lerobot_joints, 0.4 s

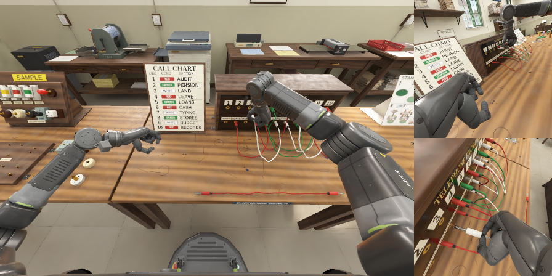R joints 78 29 -70 74 57 -104 143, 598 -218 172, 28 32 -90, -14 -92 -37, 0, tips 18 38 106, 19 53 107, 6 45 63, -10 43 56, -22 42 51. L joints 22 55 -20 105 98 -52 -17, 456 215 155, 0 -53 -85, -77 54 -34, 7, tips 18 -31 106, 18 -63 108, 7 -43 74, -10 -40 66, -22 -39 59. Torso joints 320. Base. Head 0 46. Camera 84 1 611, 68 0 -73, 0 -100 0
{"right_j1.pos": 78.4, "right_j2.pos": 29.4, "right_j3.pos": -70.4, "right_j4.pos": 74.3, "right_j5.pos": 56.6, "right_j6.pos": -103.9, "right_j7.pos": 143.1, "right_grip.pos": 0, "right_thumb_x.pos": 17.5, "right_thumb_y.pos": 37.6, "right_thumb_z.pos": 105.6, "right_index_x.pos": 18.9, "right_index_y.pos": 53.4, "right_index_z.pos": 107.4, "right_middle_x.pos": 6.4, "right_middle_y.pos": 45.3, "right_middle_z.pos": 63.1, "right_ring_x.pos": -10.0, "right_ring_y.pos": 42.6, "right_ring_z.pos": 56.2, "right_little_x.pos": -22.0, "right_little_y.pos": 42.0, "right_little_z.pos": 51.4, "left_j1.pos": 22.4, "left_j2.pos": 55.0, "left_j3.pos": -19.9, "left_j4.pos": 104.5, "left_j5.pos": 98.3, "left_j6.pos": -52.2, "left_j7.pos": -17.0, "left_grip.pos": 7, "left_thumb_x.pos": 17.9, "left_thumb_y.pos": -30.9, "left_thumb_z.pos": 106.2, "left_index_x.pos": 17.9, "left_index_y.pos": -62.7, "left_index_z.pos": 107.8, "left_middle_x.pos": 6.6, "left_middle_y.pos": -43.0, "left_middle_z.pos": 74.1, "left_ring_x.pos": -10.2, "left_ring_y.pos": -40.3, "left_ring_z.pos": 66.2, "left_little_x.pos": -21.7, "left_little_y.pos": -38.6, "left_little_z.pos": 59.4, "t1.pos": 319.6, "forward.pos": 0.0, "left.pos": 0.0, "turn_left.pos": 0.0, "pan.pos": 0.1, "tilt.pos": 45.8}

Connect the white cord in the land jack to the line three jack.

{"right_j1.pos": 78.7, "right_j2.pos": 28.0, "right_j3.pos": -70.4, "right_j4.pos": 70.7, "right_j5.pos": 55.4, "right_j6.pos": -102.3, "right_j7.pos": 141.0, "right_grip.pos": 0, "right_thumb_x.pos": 18.5, "right_thumb_y.pos": 44.6, "right_thumb_z.pos": 102.6, "right_index_x.pos": 20.9, "right_index_y.pos": 46.4, "right_index_z.pos": 103.4, "right_middle_x.pos": 6.4, "right_middle_y.pos": 45.3, "right_middle_z.pos": 62.1, "right_ring_x.pos": -10.0, "right_ring_y.pos": 43.6, "right_ring_z.pos": 55.2, "right_little_x.pos": -22.0, "right_little_y.pos": 42.0, "right_little_z.pos": 50.3, "left_j1.pos": 22.8, "left_j2.pos": 55.1, "left_j3.pos": -20.3, "left_j4.pos": 104.8, "left_j5.pos": 97.6, "left_j6.pos": -52.3, "left_j7.pos": -16.3, "left_grip.pos": 7, "left_thumb_x.pos": 17.8, "left_thumb_y.pos": -30.6, "left_thumb_z.pos": 106.3, "left_index_x.pos": 18.0, "left_index_y.pos": -63.2, "left_index_z.pos": 107.7, "left_middle_x.pos": 6.6, "left_middle_y.pos": -43.0, "left_middle_z.pos": 74.3, "left_ring_x.pos": -10.3, "left_ring_y.pos": -40.7, "left_ring_z.pos": 66.1, "left_little_x.pos": -21.1, "left_little_y.pos": -39.0, "left_little_z.pos": 59.0, "t1.pos": 319.6, "forward.pos": 0.0, "left.pos": -0.3, "turn_left.pos": 0.0, "pan.pos": 0.1, "tilt.pos": 45.8}
